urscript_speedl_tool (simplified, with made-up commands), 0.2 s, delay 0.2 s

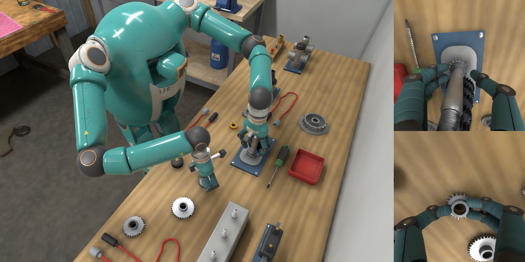R 33 809 500, 12 99 1, 45 -5 -89, 23, tips 0 -21 128, 12 19 130, -12 19 130. L 207 767 615, 5 100 -4, -80 6 59, 40, tips 0 29 146, 12 -28 147, -12 -28 146. Base. Camera 818, 0 74 67, 100 0 0

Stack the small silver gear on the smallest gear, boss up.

right: speedl(in_tool([0.000, 0.000, 0.000, 0.00, 0.00, 0.00]), a=5)
right: rq_move(239)
right: set_thumb([0.000, 0.000, 0.000])
right: set_index([0.000, 0.000, 0.000])
right: set_middle([0.000, 0.000, 0.000])
left: speedl(in_tool([0.000, -0.003, -0.059, 0.00, 0.00, 0.00]), a=5)
left: rq_move(171)
left: set_thumb([0.000, 0.000, 0.000])
left: set_index([0.000, 0.000, 0.000])
left: set_middle([0.000, 0.000, 0.000])
set_base([0.000, 0.000, 0.00])
